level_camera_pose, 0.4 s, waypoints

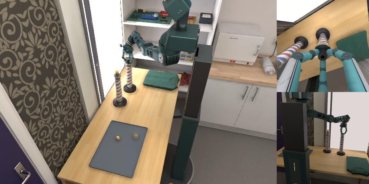R -99 935 1582, 0 100 0, 95 0 30, 26, tips 0 -21 153, 18 11 153, -19 11 153. Base. Camera 1271, -1 64 77, 100 1 0
R475734645500600500595500530026t500500500i500500500m500500500 B500500500

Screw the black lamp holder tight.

R475734645500600500599500515007t500508497i490495496m508496497
